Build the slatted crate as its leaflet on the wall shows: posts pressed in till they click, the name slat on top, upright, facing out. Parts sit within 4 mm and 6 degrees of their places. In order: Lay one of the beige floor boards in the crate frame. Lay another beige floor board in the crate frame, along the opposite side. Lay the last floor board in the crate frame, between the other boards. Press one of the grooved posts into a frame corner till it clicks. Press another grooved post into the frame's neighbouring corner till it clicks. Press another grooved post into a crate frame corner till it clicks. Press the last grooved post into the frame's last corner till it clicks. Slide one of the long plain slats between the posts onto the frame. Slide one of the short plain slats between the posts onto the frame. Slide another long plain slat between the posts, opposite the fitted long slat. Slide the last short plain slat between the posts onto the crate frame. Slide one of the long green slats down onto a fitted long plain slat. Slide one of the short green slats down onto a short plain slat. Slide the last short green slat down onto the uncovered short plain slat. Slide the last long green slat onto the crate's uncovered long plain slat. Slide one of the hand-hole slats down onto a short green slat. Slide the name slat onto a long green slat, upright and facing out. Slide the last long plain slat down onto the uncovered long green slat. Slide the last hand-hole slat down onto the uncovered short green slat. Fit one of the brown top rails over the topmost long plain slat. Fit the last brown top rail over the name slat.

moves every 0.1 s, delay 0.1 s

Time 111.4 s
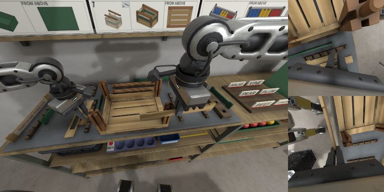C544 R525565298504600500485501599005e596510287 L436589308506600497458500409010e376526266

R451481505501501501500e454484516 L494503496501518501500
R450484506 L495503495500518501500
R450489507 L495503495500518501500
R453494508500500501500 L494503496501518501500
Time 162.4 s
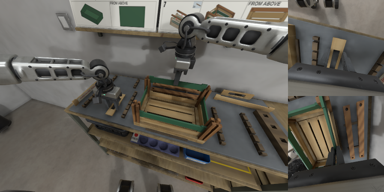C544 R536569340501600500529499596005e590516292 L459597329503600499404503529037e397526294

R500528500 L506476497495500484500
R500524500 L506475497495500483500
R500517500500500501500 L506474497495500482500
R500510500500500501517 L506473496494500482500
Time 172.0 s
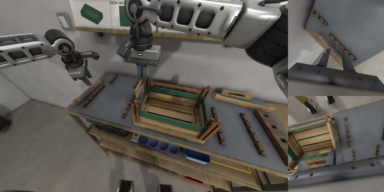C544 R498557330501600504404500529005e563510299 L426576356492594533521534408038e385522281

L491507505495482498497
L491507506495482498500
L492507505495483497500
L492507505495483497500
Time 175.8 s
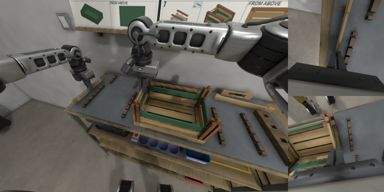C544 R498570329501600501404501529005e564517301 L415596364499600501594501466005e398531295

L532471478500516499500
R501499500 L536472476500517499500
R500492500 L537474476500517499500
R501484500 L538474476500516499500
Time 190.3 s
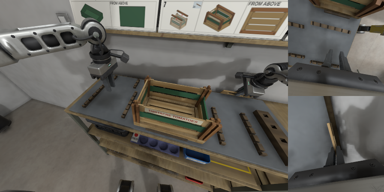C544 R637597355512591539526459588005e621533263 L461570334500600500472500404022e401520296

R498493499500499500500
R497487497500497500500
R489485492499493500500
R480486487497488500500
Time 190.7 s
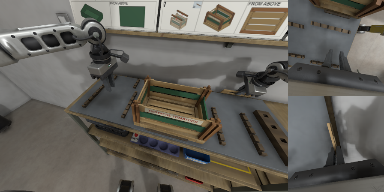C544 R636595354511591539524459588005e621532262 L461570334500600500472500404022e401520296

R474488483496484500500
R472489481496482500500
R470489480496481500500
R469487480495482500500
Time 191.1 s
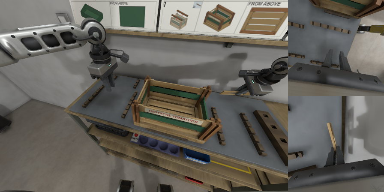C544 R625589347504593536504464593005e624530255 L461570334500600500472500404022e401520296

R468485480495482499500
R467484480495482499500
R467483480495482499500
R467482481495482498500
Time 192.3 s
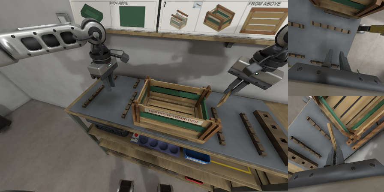C544 R582565321493599512428487568005e624522254 L461570334500600500472500404022e401520296

R472484486497483496500
R474486486497482496500
R476488486497482496500
R478491488498484497500
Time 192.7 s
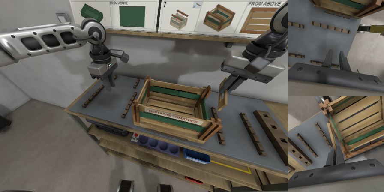C544 R570558314497600506412495547005e621518261 L461570334500600500472500404022e401520296

R484498492498488498500
R490503495499492498500
hold
R499501499
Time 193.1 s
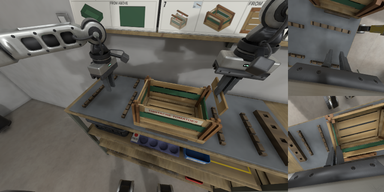C544 R563556310501600504404500529005e618516265 L461570334500600500472500404022e401520296

R500501500
hold
R500501501
R500508500499500500500
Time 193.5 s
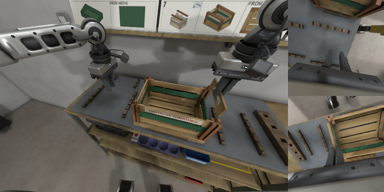C544 R562557310501600504404500529005e618516265 L461570334500600500472500404022e401520296

R500514500499500499500e500500500
R500513500
R499508500
R499504499
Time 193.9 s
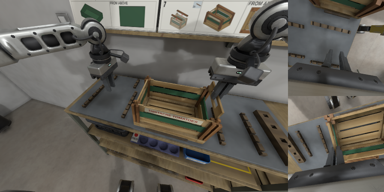C544 R562561310502600503404501529005e618517265 L461570334500600500472500404022e401520296

R500502498
R500504499499500500500
R500506500497500501500
hold
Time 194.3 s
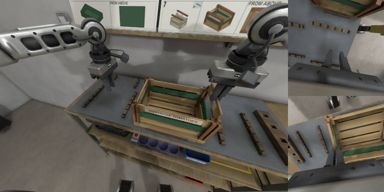C544 R562563310502600502404501529005e618518265 L461570334500600500472500404022e401520296

R500502500499500500500
hold
hold
R500505500
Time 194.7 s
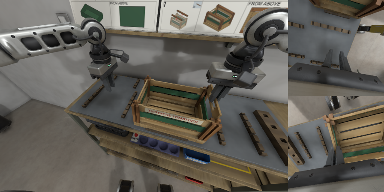C544 R562564310501600500404501529005e618518266 L461570334500600500472500404022e401520296

R500510500
R500515500499500500500
R500516500
R500512500
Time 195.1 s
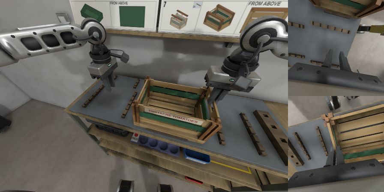C544 R562568310502600499404502529005e618520266 L461570334500600500472500404022e401520296

R500508500500500501517
hold
R500501500500500500500
hold
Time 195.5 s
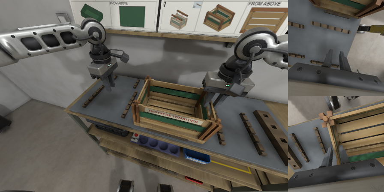C544 R562572310501600499404501529022e618521266 L461570334500600500472500404022e401520296

R500498500
R500492500
R500485501
R499481503501502500500
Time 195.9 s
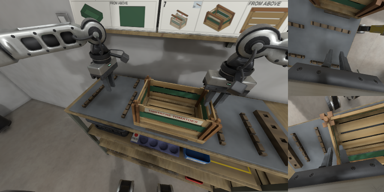C544 R562570310501600499404501529022e618521266 L461570334500600500472500404022e401520296

R498480506501504499500
R495485514502509499500
R493491523504514499500
R492495530505516499500
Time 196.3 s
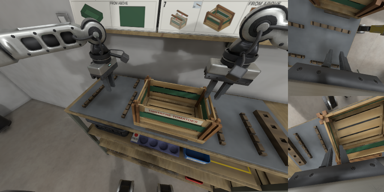C544 R561562315502600501408501539022e616518269 L461570334500600500472500404022e401520296

R491496534506517499500e484491518
R491499537507517499500
R492501538508517500503
R494506538508517500500
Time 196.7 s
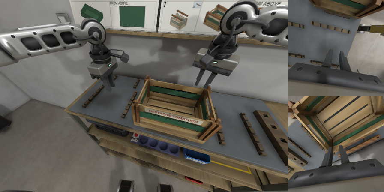C544 R557561330505599510421498561022e609515277 L461570334500600500472500404022e401520296

R496511538508517500507
R497517536508516501500
R498522534508516501507
R499527530508517502500
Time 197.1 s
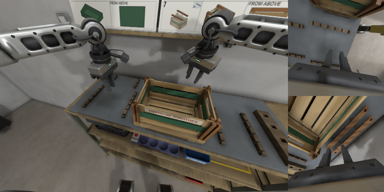C544 R555567346508598519439489579040e602516284 L461570334500600500472500404022e401520296

R499531527507517503507
R498533523506517504500
R496533518505517504504
R495530513502516505500
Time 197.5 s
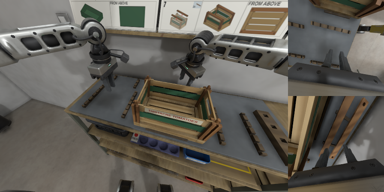C544 R554580358510596526463479590050e597523289 L461570334500600500472500404022e401520296

R495526509500516505500
R494520504497516506500
R493515499495515506500
R492511496493515506500
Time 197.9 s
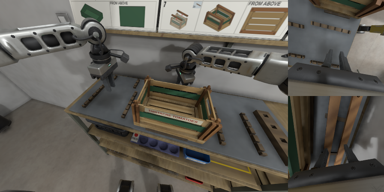C544 R551590361508597522488479597050e592529292 L461570334500600500472500404022e401520296

R491508495492515506500
R493505494493514505500
R493503494493513504500
R495501495493512503500
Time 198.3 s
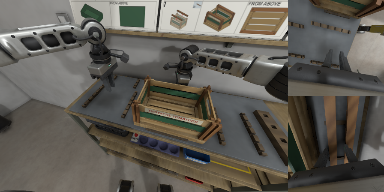C544 R548593358503600509511490599050e588532295 L461570334500600500472500404022e401520296

R495500496495511503500
R497500497496508502500
R498501499497506501500
hold
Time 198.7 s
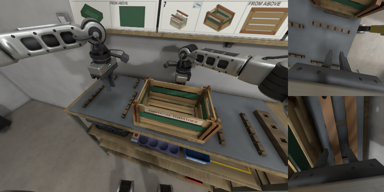C544 R546594357500600501526499596050e585532296 L461570334500600500472500404022e401520296

hold
hold
R500504500
R500508500
R500511500499500500500
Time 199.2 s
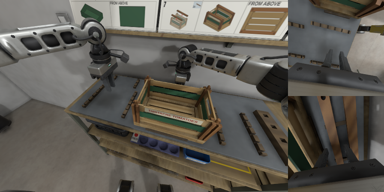C544 R546594357500600501528499596050e585533296 L461570334500600500472500404022e401520296

R500512500
R500512500
R500509500
R500505500
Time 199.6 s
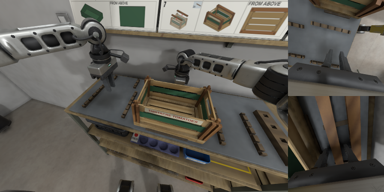C544 R546600357500600500528500596050e584535296 L461570334500600500472500404022e401520296

hold
hold
R500499500500500500460
R500499500500500500460
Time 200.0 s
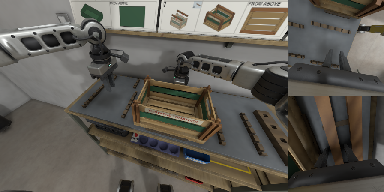C544 R546601357500600500528500596050e584536296 L461570334500600500472500404022e401520296

R500500500500500500460
R500500500500500500490
R500499501501500500490
R500493501501500500490
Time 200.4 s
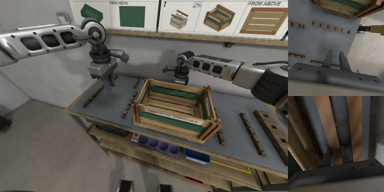C544 R546601357500600500528500596027e584536296 L461570334500600500472500404022e401520296

R500486502503500499500
R500483505508500498500
R500483508512500497500e510485497
R499481509513500496500
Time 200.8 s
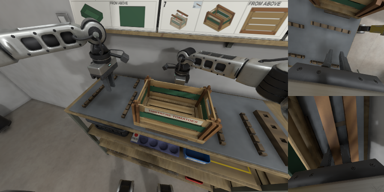C544 R546596358502600506528494596027e586533296 L461570334500600500472500404022e401520296

R498476507513501496500
R495466499510500497500
R492458491505500499500
R490454484500500500500
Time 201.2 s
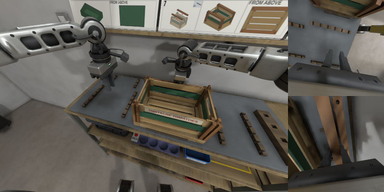C544 R545584360507597524527475593027e589525294 L461570334500600500472500404022e401520296

R489455478496500501500
R489460475492500502500
R489467473488500503500
R489480473486500504500
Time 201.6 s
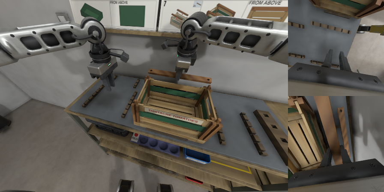C544 R540565351506598520528479594027e590516292 L461570334500600500472500404022e401520296

R491493475487500504500
R494503482490500503500
R497509490494500501500
R498508496
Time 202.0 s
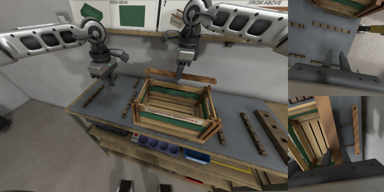C544 R537560341500600503528497596027e590515292 L461570334500600500472500404022e401520296

R499505499499500500500
R500502500
hold
hold
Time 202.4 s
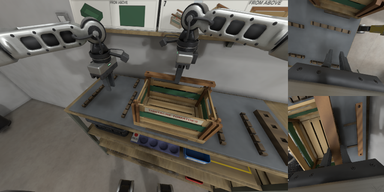C544 R536562340500600500528500596027e589516292 L461570334500600500472500404022e401520296

R500504500
R500507501501500500500
R500508501
R500508500
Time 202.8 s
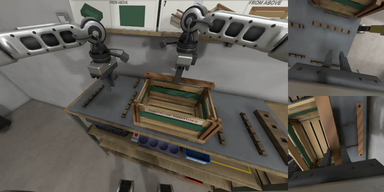C544 R536564340500600501528499596027e590517292 L461570334500600500472500404022e401520296

R500507500
R500505500500500500517
hold
hold
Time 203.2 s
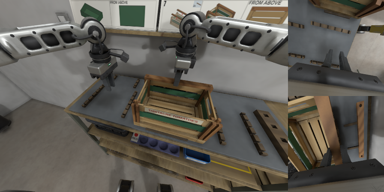C544 R536567340500600501528499596028e590518292 L461570334500600500472500404022e401520296

R500500500
R500499500
R500493500
R500485500
R501481502502500501500
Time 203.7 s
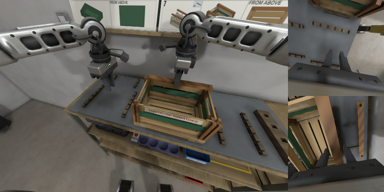C544 R536566340500600501528499596044e590518292 L461570334500600500472500404022e401520296

R503481506504500501500
R506484512509500501500
R509489518514500502500
R511495520517500502500
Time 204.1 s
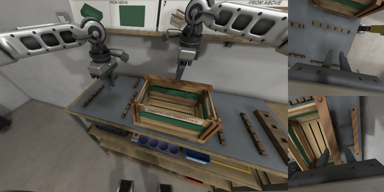C544 R537558343499600508529492596044e591514291 L461570334500600500472500404022e401520296

R511501521517500501500
R511512521516499502500
R512522522515498503503
R514531526512498503500
